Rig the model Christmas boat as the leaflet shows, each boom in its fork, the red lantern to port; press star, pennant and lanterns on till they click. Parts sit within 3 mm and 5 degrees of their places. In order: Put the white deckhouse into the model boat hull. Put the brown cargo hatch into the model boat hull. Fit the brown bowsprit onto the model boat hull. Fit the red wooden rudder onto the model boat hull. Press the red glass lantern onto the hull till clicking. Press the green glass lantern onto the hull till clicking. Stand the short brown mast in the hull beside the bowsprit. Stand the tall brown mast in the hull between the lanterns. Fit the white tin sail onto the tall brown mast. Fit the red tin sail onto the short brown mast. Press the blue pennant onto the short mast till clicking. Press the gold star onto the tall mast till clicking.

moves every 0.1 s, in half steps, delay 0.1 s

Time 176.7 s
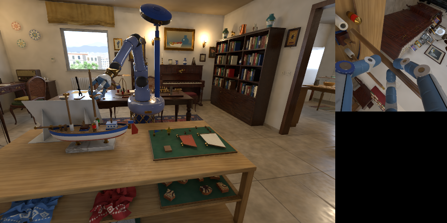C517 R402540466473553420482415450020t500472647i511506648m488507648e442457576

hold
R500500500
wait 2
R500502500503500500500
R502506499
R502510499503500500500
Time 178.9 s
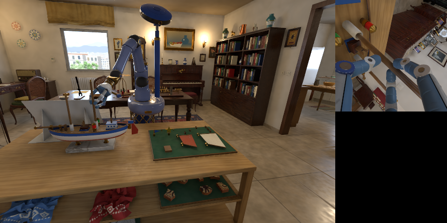C517 R402553466472555421482417448020t500472647i511506648m488507648e441460568

R500510500
R500510500
R500512500
R500512500
R500512500
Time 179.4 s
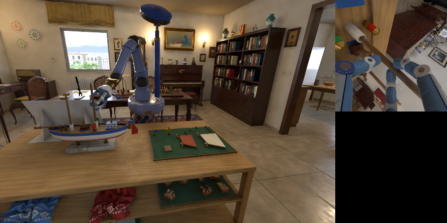C517 R402556466472555421482416448020t500472647i511506648m488507648e441461566

R500510500
R501510502
R501512502
R500510500
R500500500
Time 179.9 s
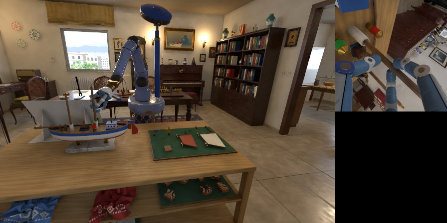C517 R402558466472555421483416448021t500472647i511508648m488508649e440462564

hold
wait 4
Ri498500499m502500499
Ri504502500m496502500
hold
Ri503502500m497502500
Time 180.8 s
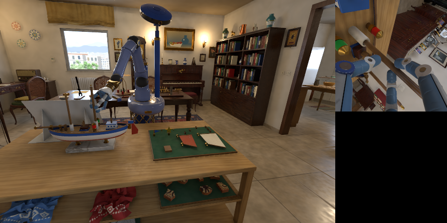C517 R402558466472555421482416448025t500472647i513509648m485509649e441462564

Ri504502500m497502500
Ri504502499m498501499
Rm498500499
Ri502500499
Rm499500499
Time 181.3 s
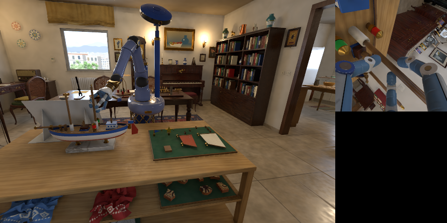C517 R402558466472555421482416448030t500471647i518511647m482511648e441462564

hold
hold
hold
R506484521t500502500i505503500m495503500
R519472542503498500500t500497500i510505500m490505500
R547476552510490500500t500491500i514508500m486508500
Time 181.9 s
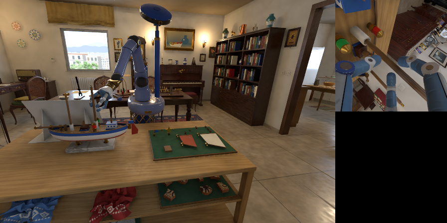C517 R404555470473555421483417447036t500472647i522513647m478513647e442459569

R574492546518484500500t500485500i515509500m485509500
R590508535525476503500t500483500i516509500m484509500
R601518526530472502500t500482500i516509500m484509500
R603524522531470503500t500482500i517509500m483509500
R606524522532466505500t500482499i517510499m484510499
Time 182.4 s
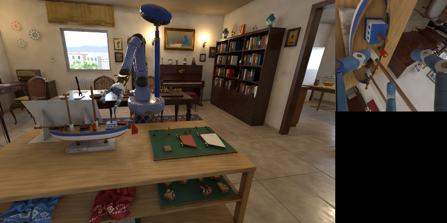C517 R427558480487571431498430428089t500446647i545526647m455526647e447456580

R607524523531464506500t500482499i516510499m484510499
R605522528529466507500t500483500i516510499m484510499
R605524533530464509500t500485501i516509500m484509500
R604524539529464510500
R599524543527464511500t500493500
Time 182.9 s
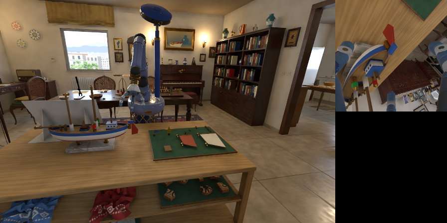C517 R455565489500587451528453417142t500421647i571541647m430541647e450456580

R601522544529462513500
R601524544530460514500t500499499
R599524543528458516500
R600526540527458517500
R603524537527458517500
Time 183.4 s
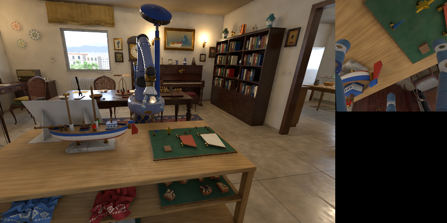C517 R482571502500597474563480425142t500418646i572541647m429541647e457458575

R603524534525458518500
R602526533524460519500
R602526533521460519500
R602526533519460520500
R603524534516462520500
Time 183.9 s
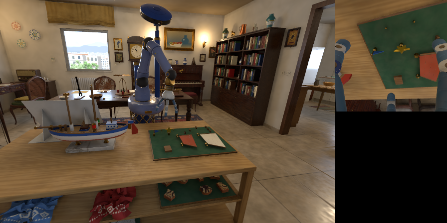C517 R507578511489599491586505450142t500418646i572541647m429541647e468464564

R605526533515464519500
R603526534514466517500
R603526534514468517500
R603526534511468517500
R602526533509470514500
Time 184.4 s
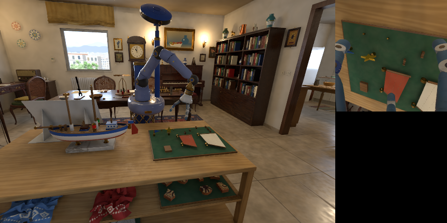C517 R537585522471596499595529486142t500418646i572541647m429541647e494483555

R602526536507472512500
R598526534508474509500
R591524532505478506500
R578520526503482503500
R561514520500486500500
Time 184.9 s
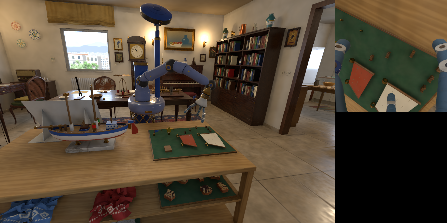C517 R562591531462593497592538509142t500418646i572541647m429541647e513505558

R543510514502490499500
R522506508
R507502502499498498500
hold
hold
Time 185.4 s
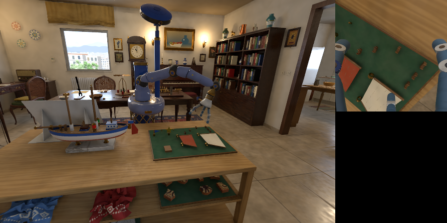C517 R568593533463593496592537513142t500418646i572541647m429541647e517511561

hold
B500501500
B499504500
B498507500
B497509500
B496512500
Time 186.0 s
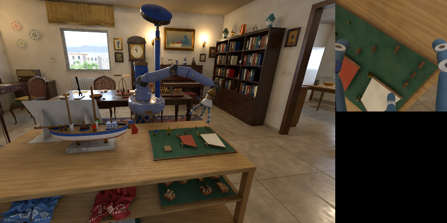C517 R570593534463593496592537513142t500418646i572541647m429541647e520511562

B495515500
B494518500
B493520500
B493522500
B491525500
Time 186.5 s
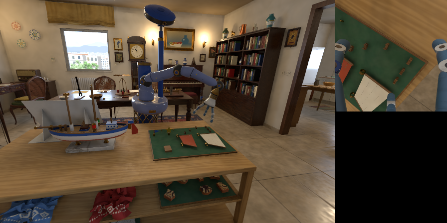C517 R577593538463593496592537513142t500418646i572541647m429541647e527511565

B489527501
B488529501
B488531500
B489533500
B489534500
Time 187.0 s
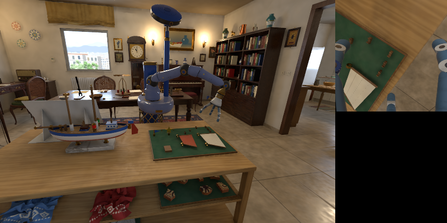C517 R591593545463593496592537514142t500418646i572541647m429541647e540508575

B489536500
B489538500
B489539501
B488540500
B488541500
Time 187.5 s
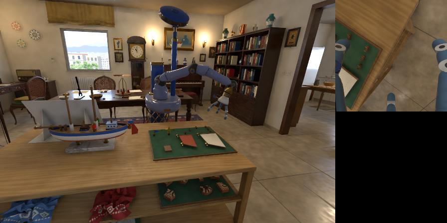C517 R612593557463593496592537514142t500418646i572541647m429541647e562507588

B487541500
R497502505 B487542501
B487542501
B487542500
B486542500
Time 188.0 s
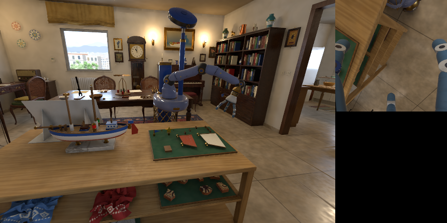C517 R632593569463593496592537514142t500418646i572541647m429541647e583507599

B486542500
B487541500
B487541500
B487540500
B487539501
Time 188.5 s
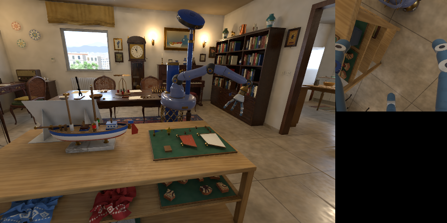C517 R651593579463593496592537514142t500418646i572541647m429541647e599507608

B488538501
B488536500
B489534500
R495500504 B489533500
B490531500
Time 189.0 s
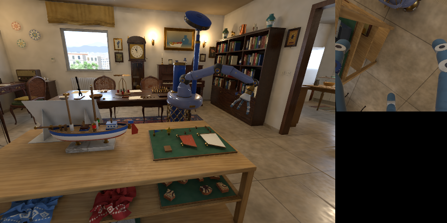C517 R671593591463593496592537514142t500418646i572541647m429541647e621507621

B491529500
B491527501
B492525500
B493523500
B493521500
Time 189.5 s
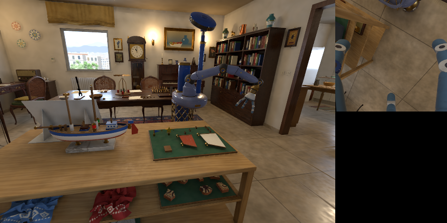C517 R683593598463593496592537514142t500418646i572541647m429541647e632507627

B494518500
B495515500
B496512500
B497509500
B498507501
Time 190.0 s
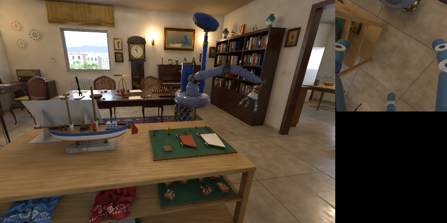C517 R692593603463593496592537514142t500418646i572541647m429541647e641507632

hold
B500502499
B500503495
B501507489
B502511483
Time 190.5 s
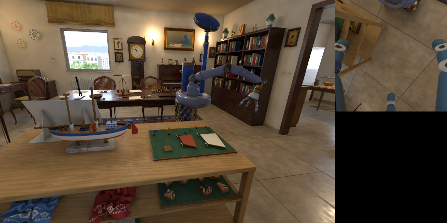C517 R694593603463593496592537513142t500418646i572541647m429541647e642507632

B504515476
B505519469
B506523462
B506527456
B507530451
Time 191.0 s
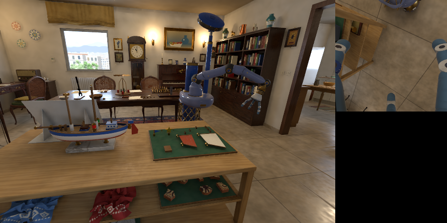C517 R694593588463593500593537503142t500418646i572541647m429541647e647507622

B509534445
B510537440
B511540435
B512543431
B512545427
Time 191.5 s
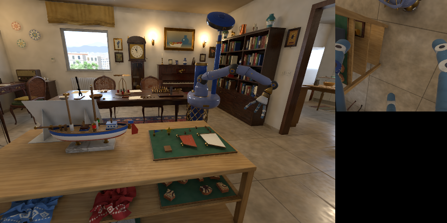C517 R689593561464593508591537482142t500418646i572541647m429541647e651507604

B513547424
B514548421
B514550419
B514551417
B515552416
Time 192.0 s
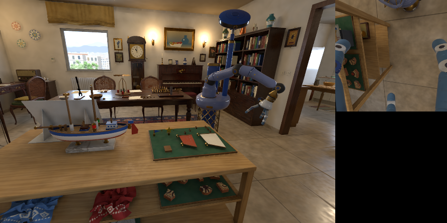C517 R675593528468593519582537456142t500418646i572541647m429541647e650507579

B513552416
B515552415
R491506489 B517552414
B515551416
R500500500 B514550419
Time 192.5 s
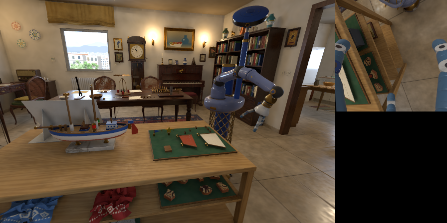C517 R651593501474593527566537435142t500418646i572541647m429541647e643511558

B514549420
B513547423
B512545427
B512543430
B511541434
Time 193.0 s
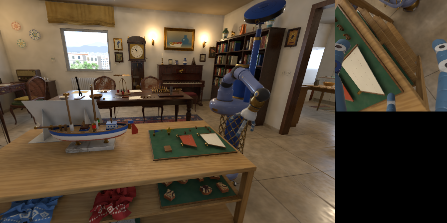C517 R618593480484593534542537417142t500418646i572541647m429541647e626511536

R500500500 B510538439
B509534444
B508531450
B507527456
B506524461
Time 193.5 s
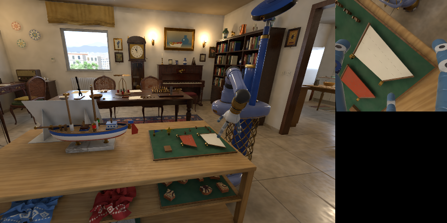C517 R592593473492593536524537410142t500418646i572541647m429541647e613511525

B504520468
B503516475
B503512481
B502508488
B501503495
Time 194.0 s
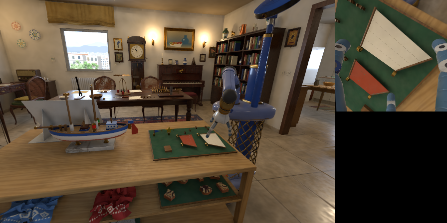C517 R580593471495593537514537408142t500418646i572541647m429541647e607511522

hold
hold
hold
hold
hold
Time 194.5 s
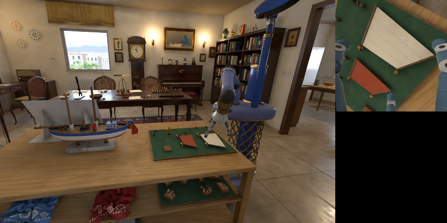C517 R579593471496593537514537408142t500418646i572541647m429541647e606511522

R498518501
R500534503
R500536503
R500530503
R500518500
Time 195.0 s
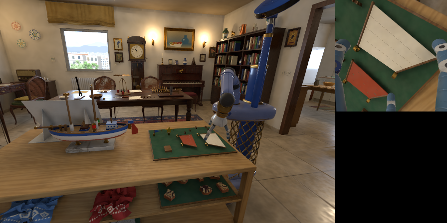C517 R579598471496593537514537408142t500418646i572541647m429541647e606513521

R500506500500502500500
hold
hold
hold
hold
Re509496498
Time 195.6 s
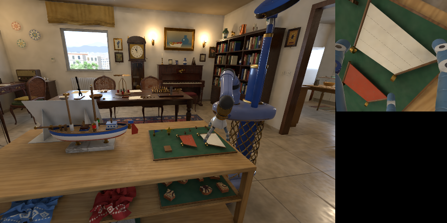C517 R579601471496593537513537408142t500418646i572541647m429541647e606515521

hold
hold
hold
R497514505
R495528509
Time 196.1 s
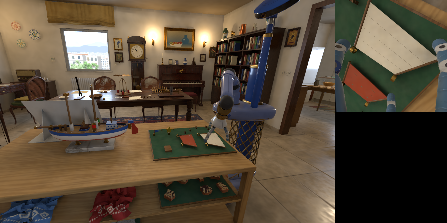C517 R579602472496593537513537408142t500418646i572541647m429541647e607515520

R495536512
R497534513
R499528511
R499520508
hold
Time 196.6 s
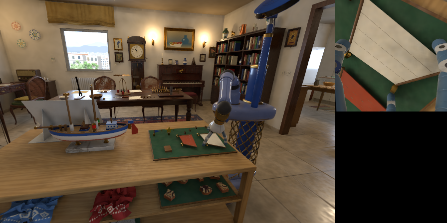C517 R578610475496593537513537408142t500418646i572541647m429541647e605517521

R501502502
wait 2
Rt500504501i497499500m502498500
Rt500509501i492496500m507496500
Rt500512500i490494499m510494499
Ri492495499m509495499
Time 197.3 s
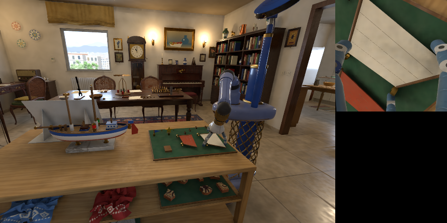C517 R578611475496593537513537408136t500425647i566538647m434538647e605517521

Rt500498501i499500502m502500502
Rt500499502i493498504m507498504
Rt500505503i486494505m513494505
Rt500508502i485493504m514493504
Rm514494503
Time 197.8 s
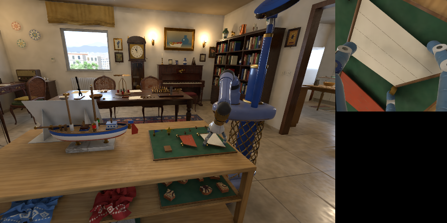C517 R578611475496593537513537408127t500431649i565535648m436534648e605517521

hold
hold
hold
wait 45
R498496501496500501500
R498490504490500500500
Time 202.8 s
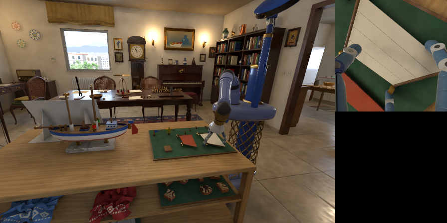C517 R578611475496593537513537408123t500435650i565533649m436532649e605516521

R498484507485500497500
R498480510479500496500
R497476513472500494500
R499470514468500493500
R497468518465500492500
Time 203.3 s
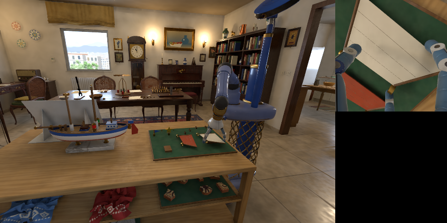C517 R578606476498598518514518403123t500435650i564533649m436532649e600499532

R495468519462500492500
R495470522462500492500
R496470524464500491500
R496472527464500491500
R494474528464500491500
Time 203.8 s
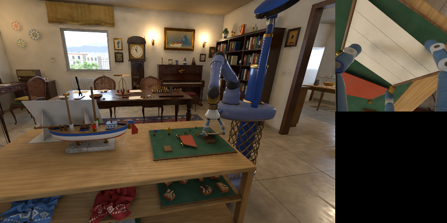C517 R577598481505599485514484402123t500435650i564532649m436532649e594484552

R494478528464500491500
R494480531464500491500
R493482532464500491500
R494484533464500491500
R494488533464500491500
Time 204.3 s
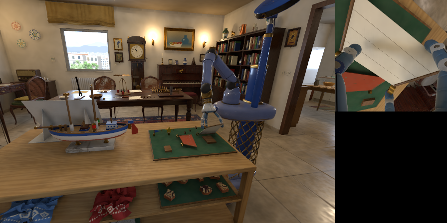C517 R575592488511588454512453413123t500435650i564532649m436532648e584483578

R492490535462498492500
R492492535462498492500
R492494535461500490500
R492490535464500491500
R491486533465500492500
